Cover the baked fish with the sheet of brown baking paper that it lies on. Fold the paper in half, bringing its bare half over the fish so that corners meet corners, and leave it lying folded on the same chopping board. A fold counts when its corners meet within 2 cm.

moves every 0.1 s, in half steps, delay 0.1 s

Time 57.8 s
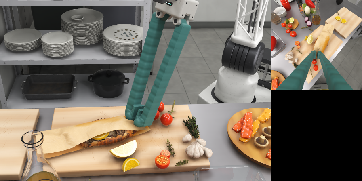C534 R502632416474594478432498573008e597492542

R507484491502500504518
R506468496500504502500
R502450498498508498514
R506436500496512496500
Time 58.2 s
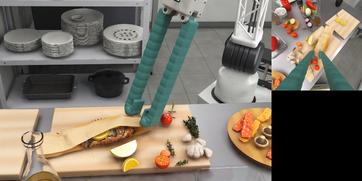C534 R503627415471594480433495574032e598492541

R508434501496516496523
R512438503498518496500
R510448503498518496500
R506470500498512498500
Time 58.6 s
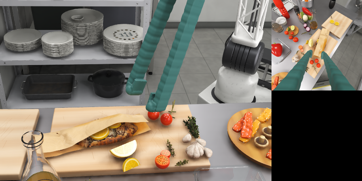C534 R505613415471594481443499582058e600491544

R502490500
hold
hold
hold
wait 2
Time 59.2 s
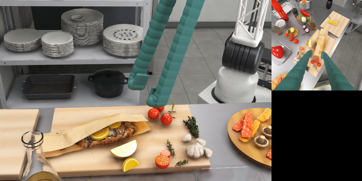C534 R506611415471594481446500584058e601491544

hold
R502504494500496498470
R501512490500492496460
R499520490502492496460
R499526490502490496460
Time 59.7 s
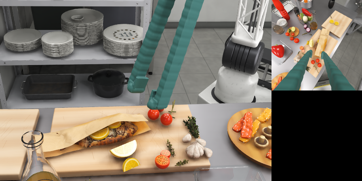C534 R506613414474594481442501582055e599491543

R497534490500488496460
R496542494500488498460
R496548496500490500461
R496552498500490500500
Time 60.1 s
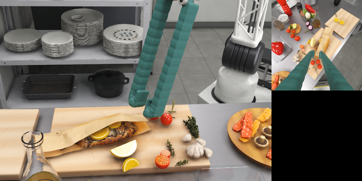C534 R505620412477595479436501577025e597492541

R494548502500492500500
R495540506
R495528512500498500500
R491518517498496500500
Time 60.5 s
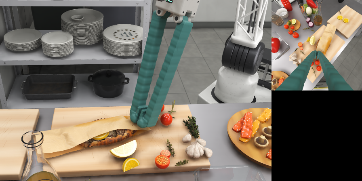C534 R504630413478595478433501574000e595493539

R490510523500492500500
R490506523500488500500
R490504521500486500500
R488502521500486500500
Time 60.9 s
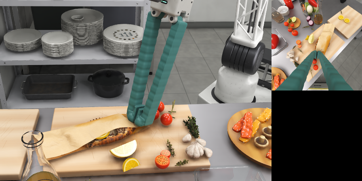C534 R502631417479595476428502569000e595492542

R493502513
hold
R500500502502500500500
R498500500
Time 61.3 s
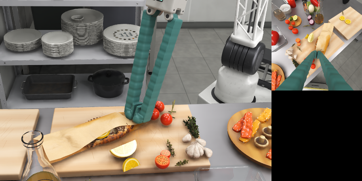C534 R501631419480595475424502565000e595492544

hold
hold
hold
R500484498
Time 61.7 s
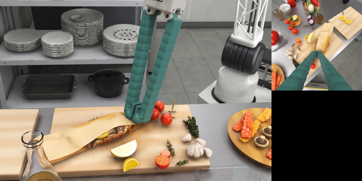C534 R501631419481595475424501565000e595492543

R500464496500500500512
R502452498500502502500
R506450500500504504528
R508450501498506504500
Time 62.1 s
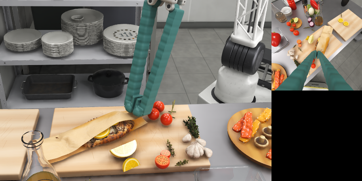C534 R501624419479595476425501566000e596491544

R510456503498508502540
R509462507498508502540
R509464511500508502540
R507466515500508500540
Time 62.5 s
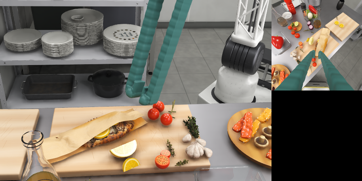C534 R503614420476594476429500571028e601490549

R505470516498506500532
R503482512498504500500
hold
hold
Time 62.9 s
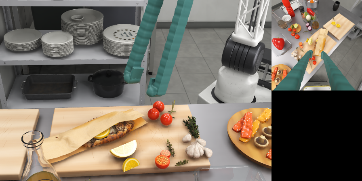C534 R504610423475594476432500573060e603489552

hold
R480528506508490495481
R465554511511482491480
R460570507513482487500
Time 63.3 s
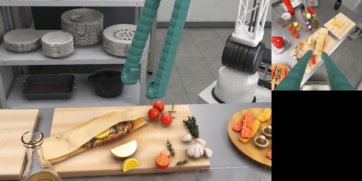C534 R502614423478595478428499570060e601490550

R474560506509484489500
R482562501507488491500
R492552501504494494500
R498540498500498496500
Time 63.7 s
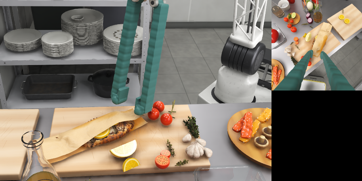C534 R496628424489598482421502561041e588494539

R502528498496500496491
R498512502
R496504504498500498490
R495502506
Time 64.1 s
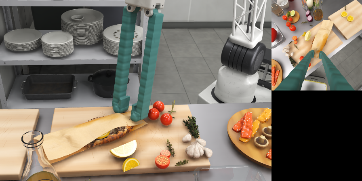C534 R496632424491598480421505561028e587494539

R493502507498500498490
R493500507498500496490
R492500505
R494500502500500498500
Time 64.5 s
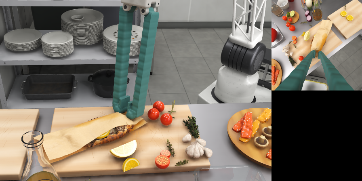C534 R494632426493597479421508561017e586494539

R498498502500500500508
R502486500502500504500
R506472496505500508519
R509456493503504510500
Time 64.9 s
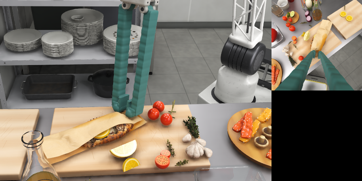C534 R495630426491598480421506561018e586494540

R513446493497508510527
R517440493493508511500
R521440490493508511523
R525444490493510511500
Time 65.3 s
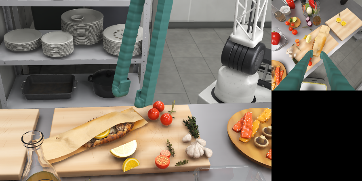C534 R498619424483596478424501565052e594492544

R525448492491510511500
R518468495
R506488500498502500500
hold
